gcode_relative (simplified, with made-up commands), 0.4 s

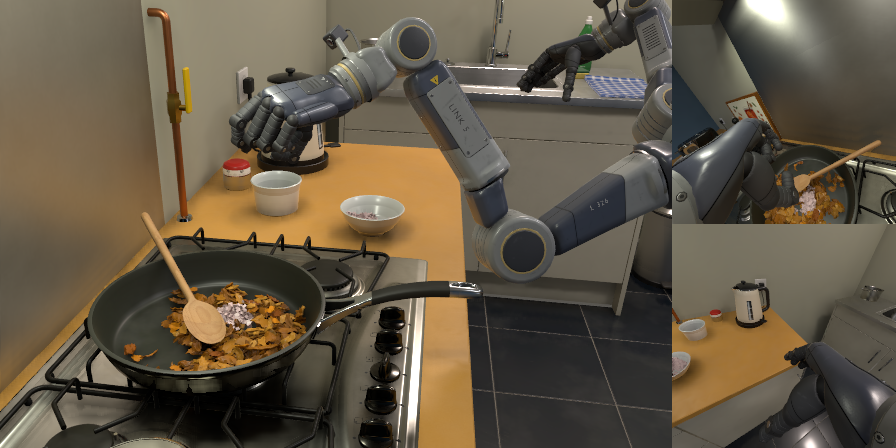R 531 -18 241, 6 52 -85, 100 -6 3, 96, tips 15 -12 123, 21 106 124, 4 106 125, -13 107 122, -28 104 102. L 402 741 266, 27 40 -88, 5 -92 -40, 20, tips 17 -22 106, 17 -71 108, 7 -44 74, -10 -41 66, -21 -39 59. Camera -284 1121 529, 73 -54 -41, -59 -81 1

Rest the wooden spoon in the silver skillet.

M2
